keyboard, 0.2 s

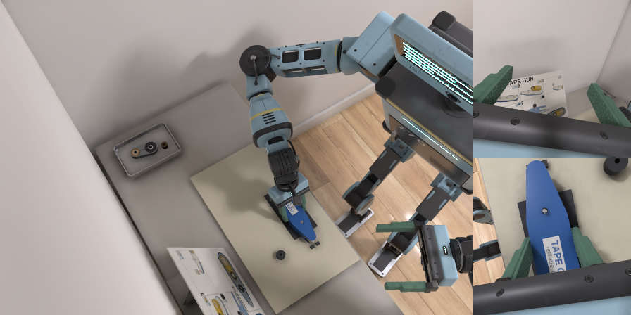R 151 1407 543, 21 91 -35, -85 0 -52, 55. L 283 964 277, -100 7 1, 2 11 99, 110. Base. Camera 1444, -1 89 46, 100 2 0

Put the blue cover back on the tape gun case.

R> f4 w1 x10
